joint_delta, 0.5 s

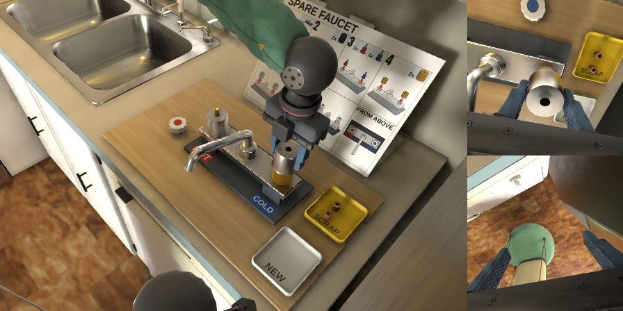R joints -7 27 -11 132 28 -115 29, 468 -276 981, 0 0 -100, 0 -100 0, 110. L joints 88 15 -111 86 -91 68 -95, 793 -80 1061, 0 0 -100, 23 -97 0, 51. Torso joints 944. Base. Camera 451 -398 1575, 37 54 -75, 85 -53 3

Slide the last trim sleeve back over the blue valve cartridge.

L492497497494493494500489 B500500500
